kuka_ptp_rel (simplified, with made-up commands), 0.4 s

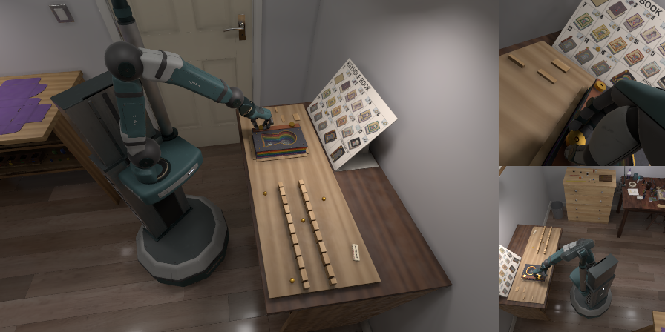R joints -62 4 125 12 17, 269 437 86, -13 13 -98, 67 74 1, 16, tips 12 30 124, 24 60 125, 6 61 124. Torso joints 486. Base. Camera 755 -225 811, -41 48 -77, 78 63 -2

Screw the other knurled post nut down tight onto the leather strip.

PTP_REL {A1 0.08, A2 -0.07, A3 0.14, A4 -0.18, A5 0.45}
GRIP(18.4)
SET_thumb({thumb_x -6.7, thumb_y -23.4, thumb_z 7.1})
SET_index({index_x 2.0, index_y 10.8, index_z 3.0})
SET_middle({middle_x 1.0, middle_y 11.5, middle_z 2.9})
